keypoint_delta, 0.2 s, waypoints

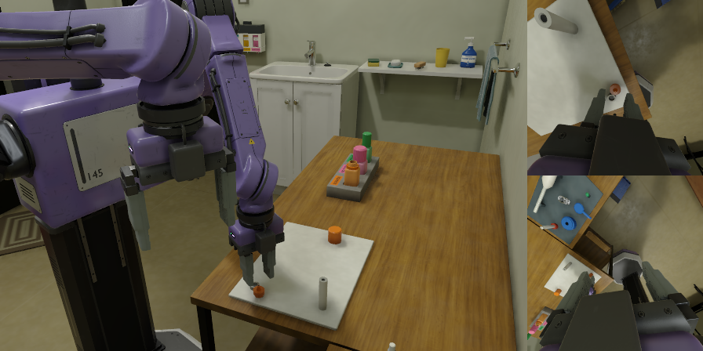R -102 265 433, 0 100 0, -89 0 -46, 94. L -28 531 672, 0 100 0, -88 0 -48, 35. Base. Camera 595, -1 43 90, 100 3 0

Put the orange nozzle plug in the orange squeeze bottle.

R500500500 L499524500 B500500500
